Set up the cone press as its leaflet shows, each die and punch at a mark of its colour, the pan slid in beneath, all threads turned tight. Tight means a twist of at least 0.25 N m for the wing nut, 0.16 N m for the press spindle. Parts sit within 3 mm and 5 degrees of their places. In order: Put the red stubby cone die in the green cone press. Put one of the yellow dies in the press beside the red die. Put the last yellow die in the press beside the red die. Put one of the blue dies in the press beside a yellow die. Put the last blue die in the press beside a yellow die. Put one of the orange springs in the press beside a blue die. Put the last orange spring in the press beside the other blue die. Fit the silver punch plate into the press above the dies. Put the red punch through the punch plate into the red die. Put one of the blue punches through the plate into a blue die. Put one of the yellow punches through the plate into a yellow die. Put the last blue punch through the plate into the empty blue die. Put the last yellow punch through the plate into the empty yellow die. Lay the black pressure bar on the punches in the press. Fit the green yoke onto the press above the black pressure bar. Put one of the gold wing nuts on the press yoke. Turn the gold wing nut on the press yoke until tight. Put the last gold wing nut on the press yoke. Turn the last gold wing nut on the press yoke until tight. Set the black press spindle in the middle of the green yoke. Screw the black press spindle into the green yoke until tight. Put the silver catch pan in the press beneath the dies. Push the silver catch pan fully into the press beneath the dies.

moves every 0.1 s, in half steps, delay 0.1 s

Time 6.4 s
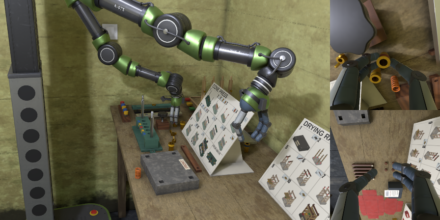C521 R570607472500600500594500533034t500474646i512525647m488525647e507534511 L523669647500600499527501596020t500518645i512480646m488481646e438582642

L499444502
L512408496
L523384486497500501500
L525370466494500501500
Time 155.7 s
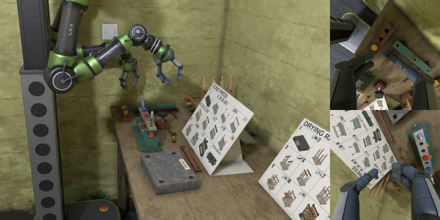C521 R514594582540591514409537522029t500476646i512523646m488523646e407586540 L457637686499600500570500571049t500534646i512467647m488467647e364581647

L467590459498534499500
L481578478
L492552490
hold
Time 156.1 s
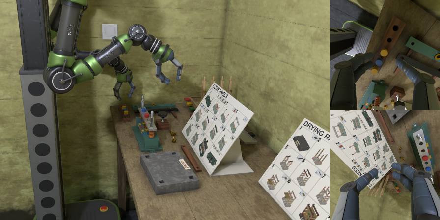C521 R513594582540591514409537522029t500476646i512523646m488523646e407586540 L452651679499600500582500557050t500534646i512467647m488467647e356577647

L501510498501502498500
hold
hold
hold
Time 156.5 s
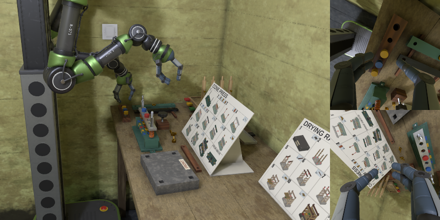C521 R514594582540591514409537522029t500476646i512523646m488523646e407586540 L452653679500600500583500556050t500534646i512467647m488467647e356577648

hold
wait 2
L500522500t500495500i500505500m500505500
L500544500
L500558500t500495500i500505500m500505500
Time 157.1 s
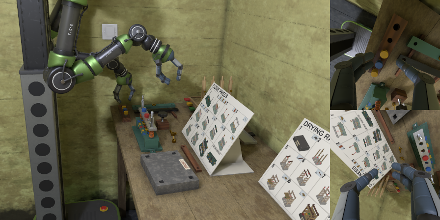C521 R514594582540591514409537522029t500476646i512523646m488523646e407586540 L452654679500600500583500556047t500532646i512468647m488468647e356577648

L497558501497500501500t500495500i500505500m500505500
L497542501t500495500i500505500m500505500
Lt500494500i500505500m500505500
L500510500t500495500i500505500m500505500
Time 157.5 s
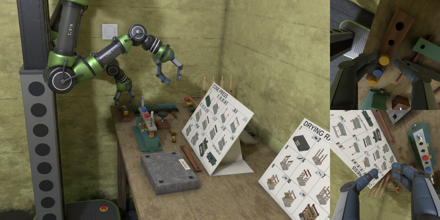C521 R514594582540591514409537522029t500476646i512523646m488523646e407586540 L452663679500600499583501556035t500526646i512474647m488474647e359578648

Lt500494500i500505500m500505500
Lt500495500i500505500m500505500
Lt500495500i500505500m500505500
Lt500494500i500505500m500505500
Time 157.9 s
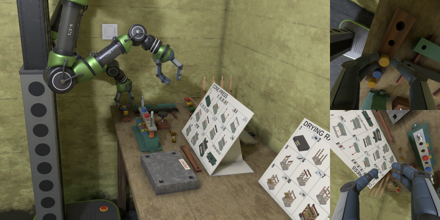C521 R514594582540591514409537522029t500476646i512523646m488523646e407586540 L452663679500600499583501556023t500520646i512480647m488480647e359578647

Lt500495500i500505500m500505500
Lt500499500i500505500m500505500
Lt500497499i500502499m500503499
L498500499t500490496i500506497m500507497
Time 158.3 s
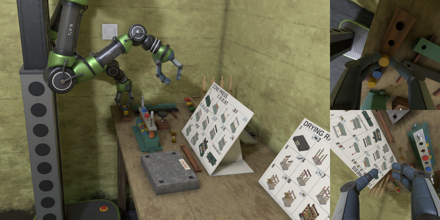C521 R514594582540591514409537522029t500476646i512523646m488523646e407586540 L452663679500600499583501556017t500517646i512484647m488483647e359578647

Lt500484493i500510496m500510496
Lt500482492i500512495m500512495
Lt500484493
Lm500513495
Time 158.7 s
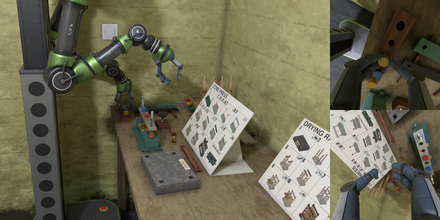C521 R514594582540591514409537522029t500476646i512523646m488523646e407586540 L452663679500600499583501556013t500515645i512484646m488483647e359578647

hold
R502500494499502502500 L500494500
R506500466499512513500 L500476500
R515500429496524528500 L500450500
R524498387493538548500 L501418498
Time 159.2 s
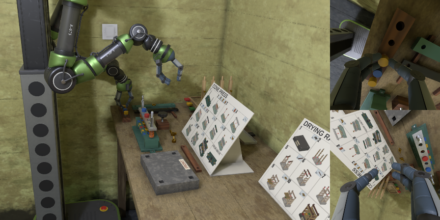C521 R514595578536593511409532526029t500476646i512523646m488523646e409587543 L452661679500600499583501556013t500515645i512484646m488483647e358578647

R530498358490546560500 L503390495
R528498358490544560500 L509366482
R523496377491538551500 L518352464
R513496418494526534500 L533350438
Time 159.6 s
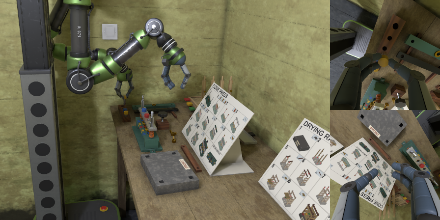C521 R518595559511599503410509544029t500476646i512523646m488523646e424590552 L453645678500600499583500556013t500515645i512484646m488483647e356576648

L543360416499500502500
L554380392
R499498494 L563402374498498503500
L571420360
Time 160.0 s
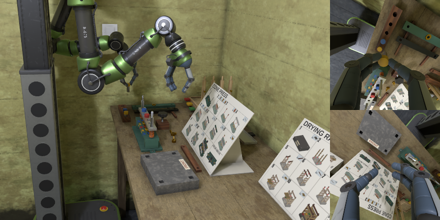C521 R519595552500600501414500551029t500476646i512523646m488523646e435590553 L459624665500600499583501556013t500515645i512484646m488483647e358579662

L577432352498500503500
L578442346496500502500
L579452341496500502500
L578478343495500504500
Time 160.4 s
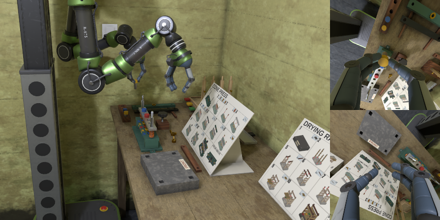C521 R519595552500600500414500551029t500476646i512523646m488523646e435590553 L473613640498600498583502556013t500515645i512484646m488483647e388589668

L574510350
L561560377
L544600410
L526616445497500501500
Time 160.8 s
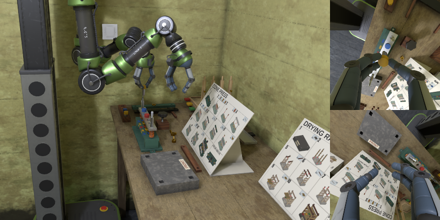C521 R519595551500600500414500551029t500476646i512523646m488523646e435590553 L483617621497600497583504556013t500515645i512484646m488483647e403590660

L510606473
L504572491
L498540499
hold
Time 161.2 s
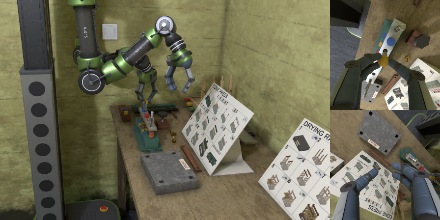C521 R519595551500600500414500551029t500476646i512523646m488523646e435590553 L485632616496600497583505556013t500515645i512484646m488483647e405590659

hold
Lt500486495m500514495
hold
hold
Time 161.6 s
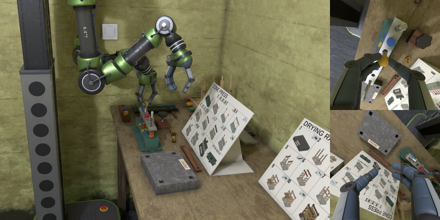C521 R519595551500600500414500551029t500476646i512523646m488523646e435590553 L485633616496600496583505556013t500515645i512484646m488484647e404590659

hold
hold
L496498502
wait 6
L497500501
L497506501
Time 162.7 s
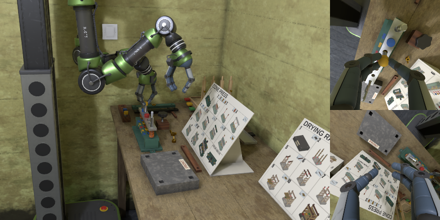C521 R519595551500600500414500551029t500476646i512523646m488523646e435590553 L485633616497600496583505556013t500515645i512484646m488484647e404590659

L499510502
L499512502
L499514502
L499514502
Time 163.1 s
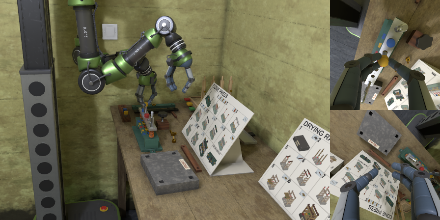C521 R519595551500600500414500551029t500476646i512523646m488523646e435590553 L485634616496600496583505556013t500515645i512484646m488484647e404590659

L499514502
L499514502
L497514501
L497514501
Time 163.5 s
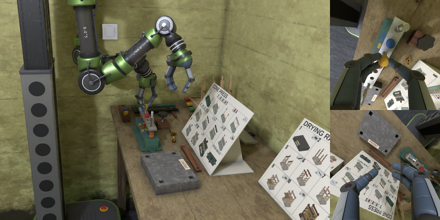C521 R519595551500600500414500551029t500476646i512523646m488523646e435590553 L485637616496600496583505556013t500515645i512484646m488484647e404590660

L497514501
L497514501
L497514501
L497514501
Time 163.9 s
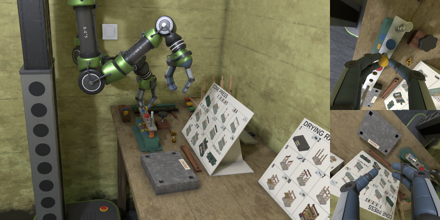C521 R519595551500600500414500551029t500476646i512523646m488523646e435590553 L485640616496600496583505556013t500515645i512484646m488484647e403590660

L497514501
L497514501
L497514501
L497514501
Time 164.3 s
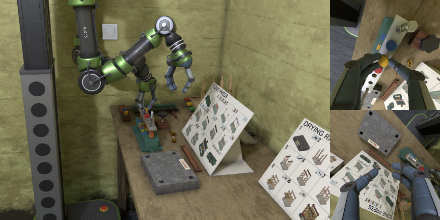C521 R519595551500600500414500551029t500476646i512523646m488523646e435590553 L485642616496600496583505556013t500515645i512484646m488484647e403590660

L497514501
L499514502
L499512502
hold
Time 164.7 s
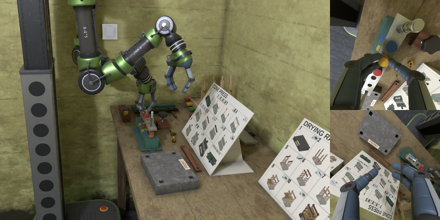C521 R519595551500600500414500551029t500476646i512523646m488523646e435590553 L485644616497600496583505556013t500515645i512484646m488484647e403590660

hold
L497502501
Lt500486494m500514494
hold
hold
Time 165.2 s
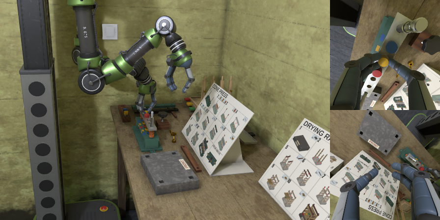C521 R519595551500600500414500551029t500476646i512523646m488523646e435590553 L485645616497600496583505556013t500515645i512484646m488484647e403590660

Lt500493497i500506498m500508497
L497494501t500501500i500501500m500500501
L497468501t500502500i500499500m500499500
L496432502t500503500i500497500m500497500
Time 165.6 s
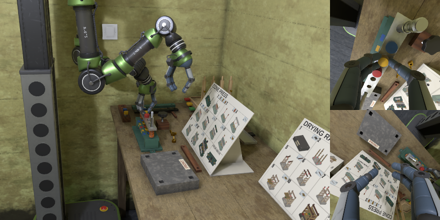C521 R519595551500600500414500551029t500476646i512523646m488523646e435590553 L485645616497600496583505556016t500516645i512483647m488482647e403590660

L492388512500502500500t500503500i500496500m500496500
L481362529501504498500t500508500i500492500m500492500
L460370562501506498500t500516500i500484500m500485500
L440400597503508499500t500515500i500487500m500488499
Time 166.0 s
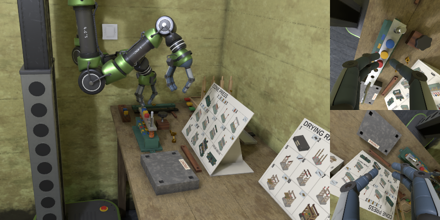C521 R519595551500600500414500551029t500476646i512523646m488523646e435590553 L484631618497600496583505556023t500520645i512480647m488479647e403590660

L423452626503512499500
L413498641504514498500m500497500
L409534648504514498500
L409552648505514496500
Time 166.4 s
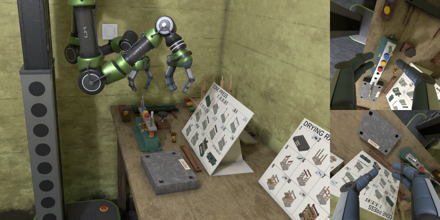C521 R519595551500600500414500551029t500476646i512523646m488523646e435590553 L475620634498600497586503551050t500534645i512467647m488467646e389589668

L411564645505512496500
L416576636505512496500
L428600615502510497500
L442620589502508497500
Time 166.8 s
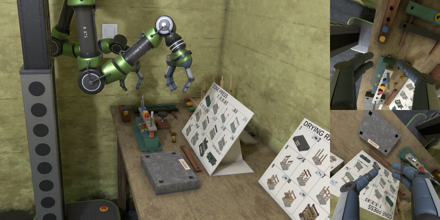C521 R519595552500600500414500551029t500476646i512523646m488523646e435590553 L462630658499600499590501544051t500535645i512467647m488467647e363581670

L461624556
L478610531
L491574513
L497540505
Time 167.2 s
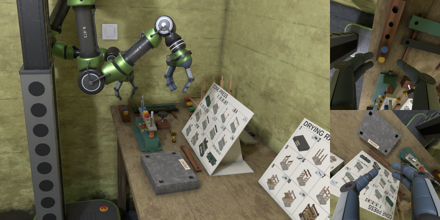C521 R519595551500600500414500551029t500476646i512523646m488523646e435590553 L455648669500600500591500541051t500535645i512467647m488467647e354576658

hold
L497506501
hold
hold
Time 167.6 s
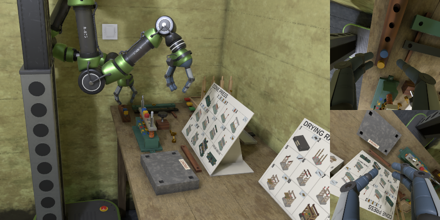C521 R519595552500600500414500551029t500476646i512523646m488523646e435590553 L454653669500600500591500541051t500535645i512467647m488467647e354577657

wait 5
L501500498
hold
hold
hold
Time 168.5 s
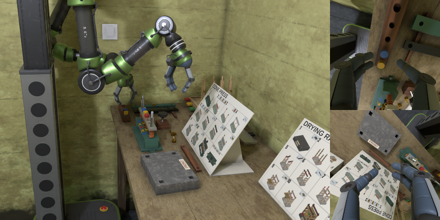C521 R519595551500600500414500551029t500476646i512523646m488523646e435590553 L454653669500600500591500541051t500535645i512467647m488467647e354577657

L500520500t500496500i500504500m500505500
L498542499500502500500i500505500
L498558499t500495500i500505500m500505500
L498558499t500496500i500505500m500506500
